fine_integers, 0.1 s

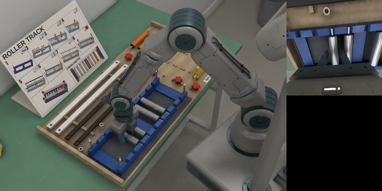R 401 284 868, 0 0 -100, 20 -98 0, 38. Base. Camera -303 790 2088, 50 -42 -76, -68 -73 -4
40092,28417,86846,31225,3127,1,3794,0,0,0

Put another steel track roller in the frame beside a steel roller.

40099,28443,86818,31213,3137,29,3624,4,2,3
